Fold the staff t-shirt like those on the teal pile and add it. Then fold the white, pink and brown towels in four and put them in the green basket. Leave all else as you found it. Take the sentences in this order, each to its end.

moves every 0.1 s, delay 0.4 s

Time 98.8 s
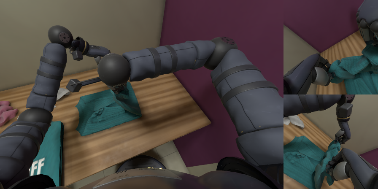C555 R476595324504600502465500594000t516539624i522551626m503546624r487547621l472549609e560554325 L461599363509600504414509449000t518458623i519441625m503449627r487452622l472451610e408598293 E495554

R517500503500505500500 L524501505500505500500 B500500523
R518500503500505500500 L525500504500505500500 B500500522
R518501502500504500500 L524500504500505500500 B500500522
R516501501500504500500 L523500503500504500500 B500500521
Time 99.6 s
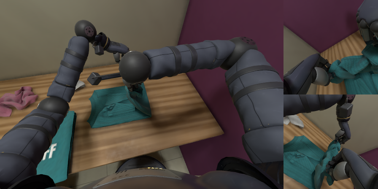C555 R491594326503600501478499598000t516539624i522551626m503546624r487547621l472549609e572553324 L482598368509600503408509462000t518458623i519441625m503449627r487452622l472451610e421594302 E495554

R513500501500504499500 L519500501500504500500 B500500517
R513500500500504500500 L518500501500503499500 B500500516
R513500500500504500500 L517500501501503499500 B500500515
R512500500500503500500 L516500500501503500500 B500500514
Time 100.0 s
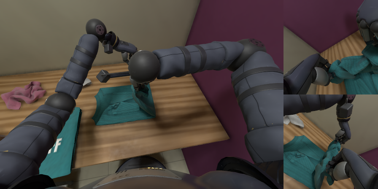C555 R497594327504600501484500599000t516539624i522551626m503546624r487547621l472549609e577554323 L491599369509600502406509467000t518458623i519441625m503449627r487452622l472451610e427592305 E495554

R511501500500503500500e508497497 L516501500500503500500 B500500513
R510501499500503500500 L515500500500503500500 B500500512
R509500499500502500500 L513500500500503500500 B500500510
R508500499500502500500 L512500500500502500500 B500500509
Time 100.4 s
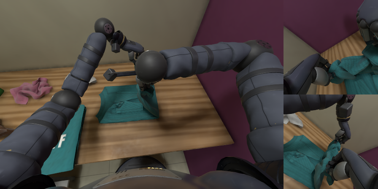C555 R503594327504600500490500599000t516539624i522551626m503546624r487547621l472549609e582554321 L499599369510600502404510472000t518458623i519441625m503449627r487452622l472451610e433591307 E495554

R508500499500502500500 L511500499500502500500 B500500508
R507501500500502500500 L510500499500502500500 B500500507
R506501500500502500500 L508501500 B500500506
R505500500 L507501500500501500500 B500500505
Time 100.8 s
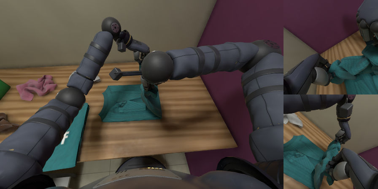C555 R507594327504600500493500600000t516539624i522551626m503546624r487547621l472549609e585553320 L504599369510600501403510476000t518458623i519441625m503449627r487452622l472451610e437589308 E495554

R504500499500501500500 L505500499
R504500499500501500500 L505500499500501500500 B500500501
L504500500500501500500
R502500500500501500500 L503500500
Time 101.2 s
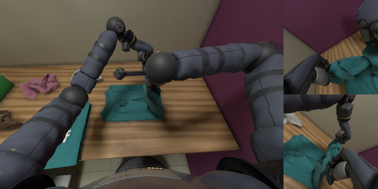C555 R510594327504600500496500600000t516539624i522551626m503546624r487547621l472549609e588554319 L508599369510600501403510478000t518458623i519441625m503449627r487452622l472451610e439588309 E495554

R501501500 L502500500
hold
hold
hold
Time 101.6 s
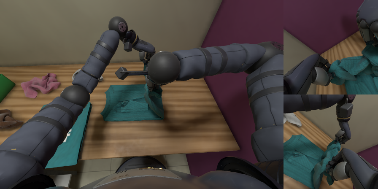C555 R511594326504600500497500600000t516539624i522551626m503546624r487547621l472549609e588554319 L510598369510600501403510479000t518458623i519441625m503449627r487452622l472451610e441588309 E495554

hold
R494504499500499500500e495495502 L495503499
R488507499500498500500e491489504 L489507499500500499500
R482509499500497500500e485485505 L484510499500500498500
R479511498500497500500e482487506 L481511499500501498500
R477514498500497500500e479496507 L479513498500501498500
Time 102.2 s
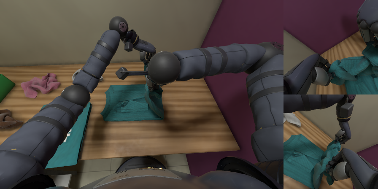C555 R510595326504600500497500600000t516539624i522551626m503546624r487547621l472549609e588553319 L509599369510600501403509479000t518458623i519441625m503449627r487452622l472451610e440588309 E495554

R476515498500496500500e477504507 L478514498500501497500
R474518498e473509507 L476517498500500497500
R471520498500498500500 L474518498500500497500
R470521498 L472519498500500497500e480510487
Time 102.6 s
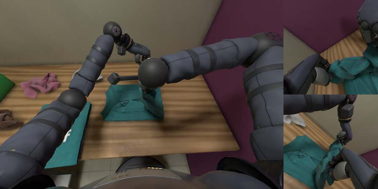C555 R502599326504600500492500600000t516539624i522551626m503546624r487547621l472549609e580548322 L502603368512599501403512480000t518458623i519441625m503449627r487452622l472451610e435592306 E495554

R470521498 L472519499500500496500e478507486
R472522498500500499500 L474520498500500496500
R475523498 L476521498500500496500
R477521499 L479519499500500497500
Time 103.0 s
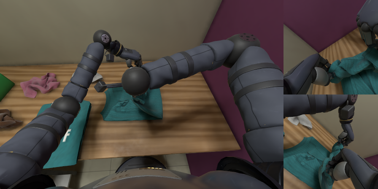C555 R490607325504600500489500599000t516539624i522551626m503546624r487547621l472549609e568552325 L491610368517599501403517480000t518458623i519441625m503449627r487452622l472451610e427598301 E495554

R480520498 L481519499500500497500
R483518498500500500500 L484517499500500497500
R486516499501500499500 L487515499500500497500
R489514499 L490513499
